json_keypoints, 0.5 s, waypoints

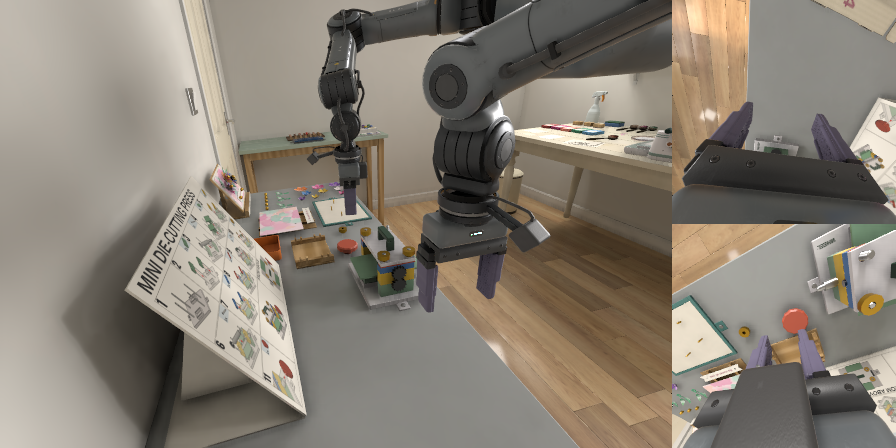R 414 -175 125, 0 0 -100, 22 98 0, 40. L 374 251 147, 0 0 -100, 100 0 0, 83. Base. Camera 606 572 439, -18 -89 -42, -97 23 -7
{"right": {"points": [413.6, -174.8, 245.0, 407.0, -204.2, 125.0, 420.0, -146.1, 124.9]}, "left": {"points": [374.2, 250.7, 266.7, 425.6, 250.6, 146.7, 322.4, 251.0, 146.8]}, "base": [0.0, 0.0, 0.000]}

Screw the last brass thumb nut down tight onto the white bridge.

{"right": {"points": [416.1, -278.7, 167.7, 416.2, -308.8, 47.8, 415.6, -249.2, 47.6]}, "left": {"points": [374.1, 250.5, 266.5, 425.4, 250.5, 146.4, 322.3, 250.9, 146.6]}, "base": [0.0, -0.1, 0.000]}
